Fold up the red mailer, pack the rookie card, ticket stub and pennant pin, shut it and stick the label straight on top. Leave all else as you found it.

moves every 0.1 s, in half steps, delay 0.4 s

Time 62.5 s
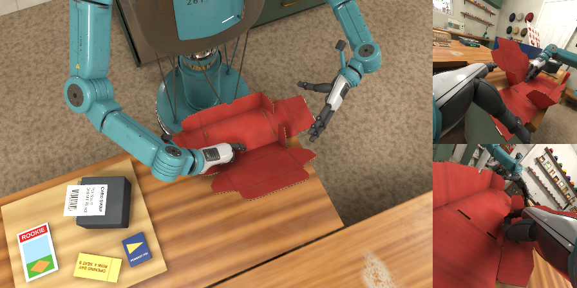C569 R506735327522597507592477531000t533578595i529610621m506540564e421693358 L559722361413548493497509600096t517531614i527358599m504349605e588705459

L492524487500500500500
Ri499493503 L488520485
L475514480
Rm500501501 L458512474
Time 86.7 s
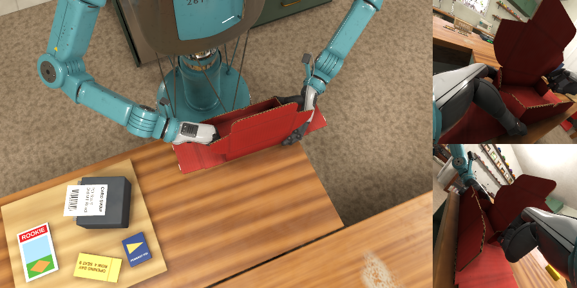C569 R505724335552584486582446478000t521543581i518545624m506543574e399701382 L544728354412538471470503595096t516521618i520384619m504390624e611680446

R469500516499480502500 Lt498493502i500507503
R445500529501466504500i499501500 Lt498495501i500507503m500505501
R435498532502464507500e411428459
R430496517501462509500i500499500e422422457 Lt498494502
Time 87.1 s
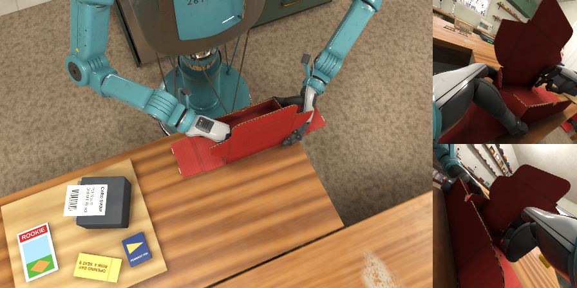C569 R510724334546586479579449465000t521544580i517551625m506543574e409709389 L544728353412537471470503595096t517521618i521385619m504390624e611681446

R423496496503462510500i500499500e438424459 Lt498490503i500509504m500507501
R416496491503462510500 Lt498489504
R416496502501462509500
R429498525501460509500
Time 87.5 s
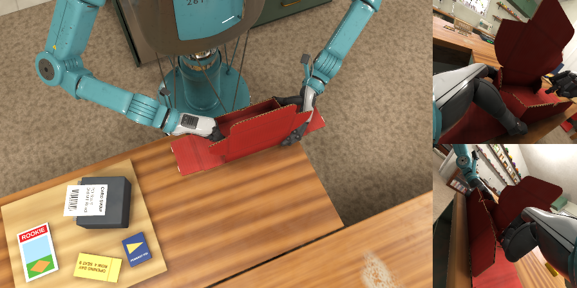C569 R498724339546588490587453486000t521544580i517549625m506543574e392695380 L543728353412537471470503595096t517521618i521384619m504390624e611681446

R446502549501460509500 Lt499490503i499508503
R475506557501462509500 Lt499492502m500506501
R504510554503466510500 Lt499493502
R534508536502476507500 Lt499493502
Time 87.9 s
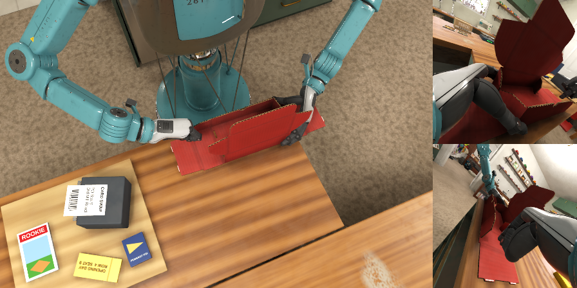C569 R481723341541591503591459509000t521544580i517547624m506543574e383684376 L543728353412537471470503595096t516521618i521384619m505390624e611681446

R553506517 Lt498489503i500509504m500508501
R548504490 Lt498488504i500510504
R530502464
R525498454
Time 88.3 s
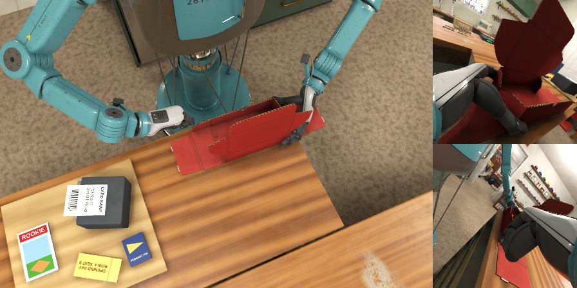C569 R480725351534593512588464530000t521544580i517547624m506543574e385685375 L543728353412538471470503595096t517520618i521385619m505389624e611681446

R532498458 Li500508504
R542498471 Lt498489504
R548496483 Lt498490503
R548496496i500503501 Lt498491503m500507502
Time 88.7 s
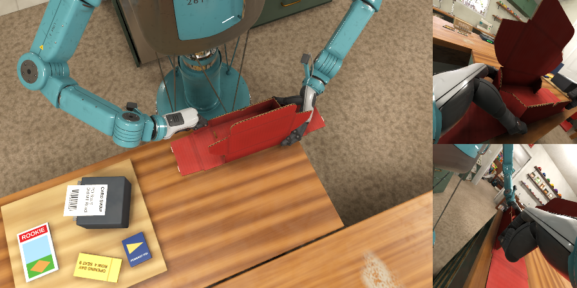C569 R488725346534593513588464531000t521544580i517547624m506543574e394689370 L543728353412538471470503595096t517520619i521385619m505389624e611681446

R546496508 Lt498493502i499509504
R544498520i499504502 L491500501t499495501i500509504m500506501
R539498529i499504502
R525498530i499506502
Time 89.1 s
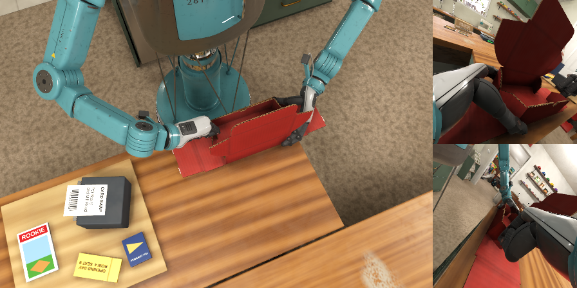C569 R497724342533594512588465531000t521543580i518543623m506543574e403692365 L544728353412538470469503595096t516520619i521383618m505389624e611681446

R514500531i499506502 Lt499492503i500510504m499506501
R501500503 Lt499491503
R487500466 Lt500490503m500507501
R470492440501500498500 Lt500489504m500507501
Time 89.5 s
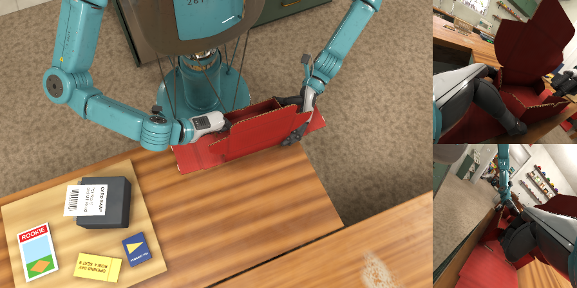C569 R505724348533593512588464531000t521544580i517547624m506543574e407694365 L543728353412537472470503595096t516521618i521383618m505390624e611681446

R457484436 Lt500488504
R439472446501500496500i500498499
R424466464i500497499
R414466473501500496500
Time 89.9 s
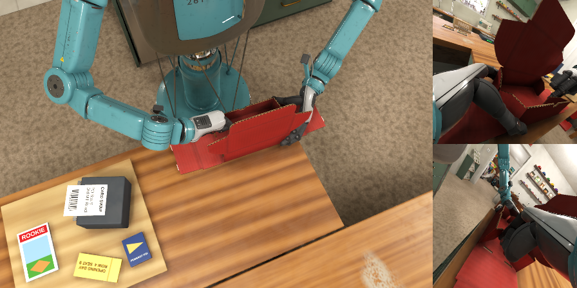C569 R502723341534593513588464531000t521544580i517551626m506544574e407693364 L543728353412537472470503595096t516521618i521385619m505390624e611681445

R413468475501500496500i500498500 Lt499490503
R420476475i500499500e452468508
R432482477501500498500 Lt499491503i500508504
R457490484
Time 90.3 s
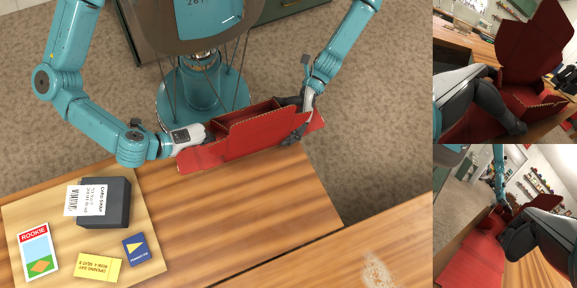C569 R488717333536592513587461531000t521544580i517549625m506544574e399688364 L543728353412537471470503595096t517520618i521384619m505390624e611681446

R483496494 Lt499492503
R496502499502500501500 Lt499493502m500506501
Lt499494502
Lt499495501i500509503m500505501
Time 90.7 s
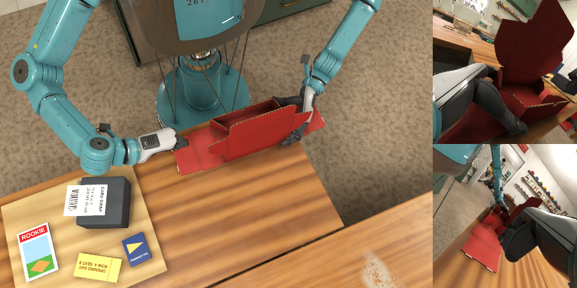C569 R474713329538591513586459530000t521544580i517548625m506544574e391683365 L543728353412537471470503595096t517520618i521383618m505390624e611681446

Rt500501501i500502501 Lt498496501
Rt500501511i499513503 Li500508503
Rt497488534i497533504
Rt495461542i498548500
Rt495448531i499546497
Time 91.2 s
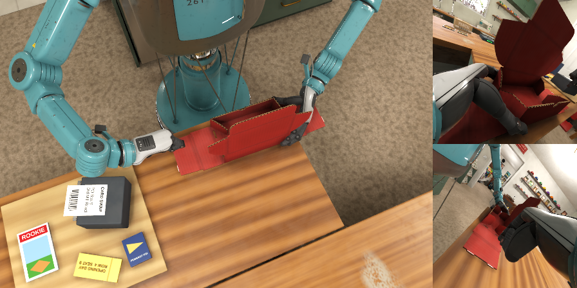C569 R474713329538591514586459530000t521544581i517549625m506544574e391683365 L543728353412537471470503595096t516521618i521385619m505390624e611681446

Rt497457512
Rt499475499
Ri500506498
hold
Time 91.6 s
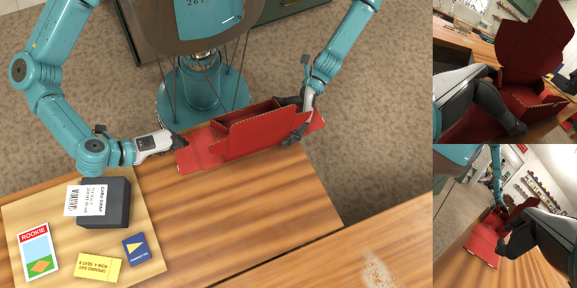C569 R474713329538591514586459530039t517513624i515591628m506544574e391683365 L543728353412537471470503595096t516521618i521385619m505390624e611681446

Rt499500500i500498500 Lt499493502m500506501
R498502499t500507501i500493501 Lt499487504i499510504m500508501
R496508501t500512501i500488500 Lt500486505
R492514499t500514501 Lt499487504
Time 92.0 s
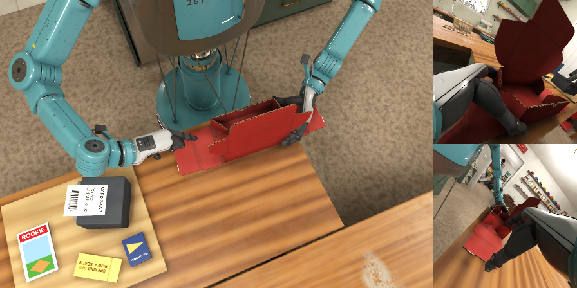C569 R474713329538591514586459530070t516488623i515603624m506544574e391683365 L543728353412537471470503595096t516521618i521385619m505390624e611681446

R492514499t500512500i500495498
R492514497t500511500i500494499
R492514497t500512500i500489500
R494516500t500511500i500487500
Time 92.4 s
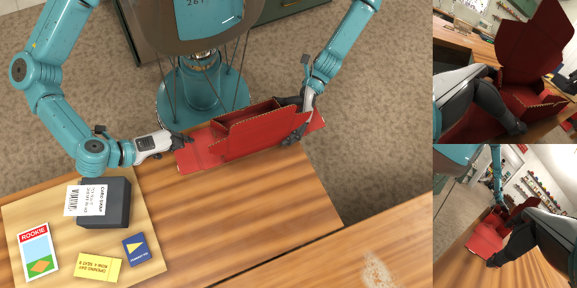C569 R473714329538591514586459530052t516500625i515590626m506544574e391683366 L543728353412537471470503595096t516520618i521385619m505390624e611681446

R494516500t500510500i500488500 Lt499489504i500508504
R494516500t500508500i500495500
R496516499t500501500i500496500
R498516499t500502500 L500498500499500504500t499490503m499507501
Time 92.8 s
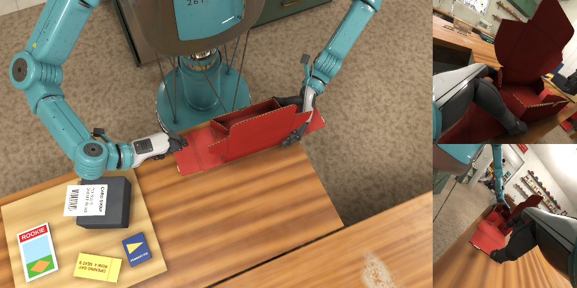C569 R471717328538591514586459530033t515513625i515580625m506544574e390684367 L543728353412538471470503595096t516520619i521385619m505389624e611681446

R500518500t500502500i500496500 L502496501497500509500t499492502m499506501
R500518500t500510498i501490498m500500497 L506492500495500515500t499494501i500508503
R500516500t500503499i500498500m500500499 L506492500494500517500t499495501
R500516500t500499500i500503501m500500501 L504490501494500517500t499493503i499509504
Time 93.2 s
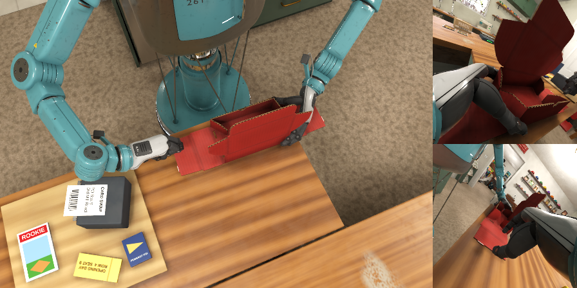C569 R470721328538591514586459530024t515519625i515573625m506544574e391685367 L543728353411537471470503595096t516521618i521384619m504390624e611681445

R502514501 L504492501494500517500t499490504i499509504m501507502
R502512501 L502494501495500513500t500487504i499510504m501508501
R502512501 L502496501i499509504
R509510503 L500498500t501489503i499508503m501507501
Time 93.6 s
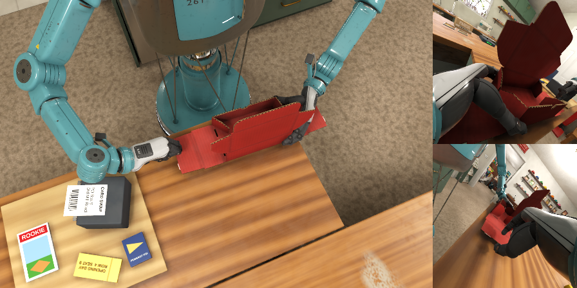C569 R470724328538591514586459530018t515524624i516570625m506543573e392686368 L544726353408525470470503595096t516521618i521385619m503390624e612679443

R521508507 Lt500491503m502507502
R532506512 L500500500t500491503
R540504512 Lt499489504m502508502
R536496513 L498502499501500496500
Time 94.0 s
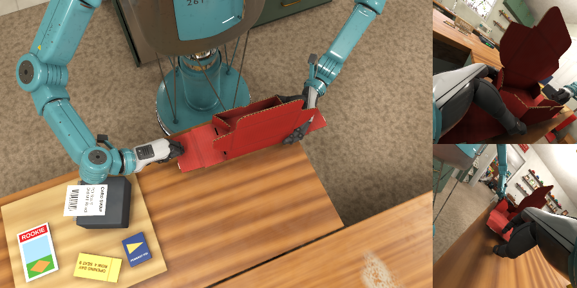C569 R471727328538591514586459530022t515521624i516573626m506543574e393687368 L544725354407520469470504595096t516520618i522384619m503389624e611679442

R524486509 L498506499503500491500t500490503
R518466504499500502500 L496506499505500487500
R521448506497500508500 L494508498505500485500t501492502i499507503m501507501
R527442508497500509500t500501500e499474478 L494508498506500483500t500493502
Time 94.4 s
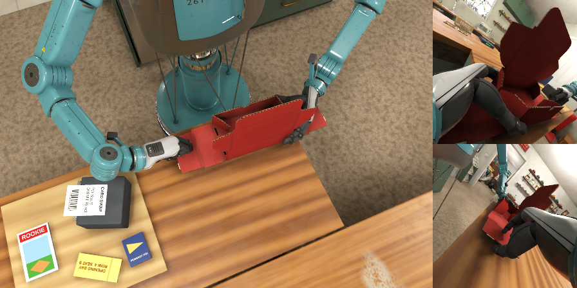C569 R478727331538592514586460530022t515521624i516573626m506543574e395689368 L544725354407521469470504595096t515521618i522385619m503389624e611679442

R530446511 L494508500504500482500
R534452512t499502500 L496506501503500486500t499492503
R542454513t499503500 Lt499491503i500509504
R554456515
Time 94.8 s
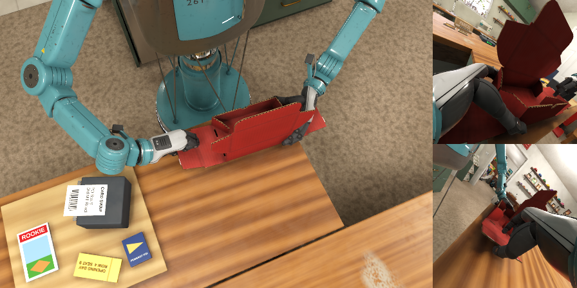C569 R483718332534593513588464531024t515519624i516573626m506543574e395686364 L544727353410532470470503595096t516520618i521384619m504389624e611679444

R563460519t500504500
R568470523 Lt498492503i500508504
R572482524 L498500499
R574496525t500507499 L496500501500502500500t499493502i501509504m500507501
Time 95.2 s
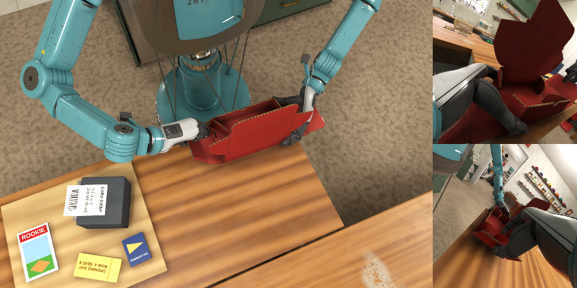C569 R493707336533594513588465531023t515520625i516573626m506543574e399685360 L543728353412537471470503595096t517520618i520384618m505389624e611681446

R570508523t501510499 Lt499493502m499506501
R559518519t501513498 Lt499494502i502509504
R550530520t501516498 L484500496t500495502i502515507m499510502
R543538517t501520498 Lt501491503i502519508m499511502
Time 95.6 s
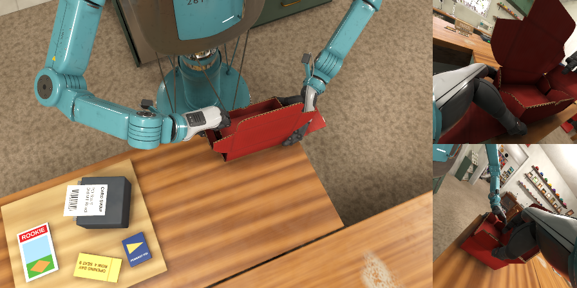C569 R505704340533594512589465531029t514514625i516573626m506543574e409686356 L544727353412537470469503595096t516521618i519382618m506389624e611680446

R532534512t501527498 Lt501490503i502518507m500511502
R526528511t502535497
Rt502540496 Lt501491503
R516508510t503546495
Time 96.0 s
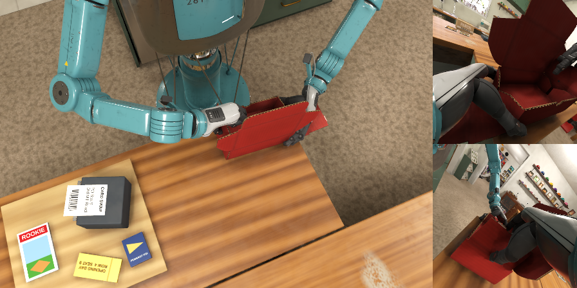C569 R513708343532594512589466530042t514501624i516573626m506544574e415689356 L545728354412537470469503595096t515522617i519382618m504390624e611680446

Rt503549493
Rt504553491m500499499
Rt504555490
R504496506 Lt501493504i501509504m501506501
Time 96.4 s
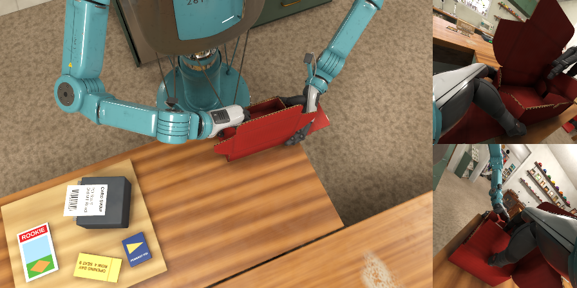C569 R514711343530595511590468530045t514499624i516573626m506544575e417690356 L546728354412538470469503595096t515521617i519384618m503390624e612679446

R480468497t503554489m500499499 Lt500499501i500502501m500501501
R450450486m500498499 Lt500500499i500499500m500499500
R422456476 Lt500500499i500499499m500498499
R406474471m500497499 Lt503501498i501500499m500498498
R403488469 Lt497502499i501500499m500498498
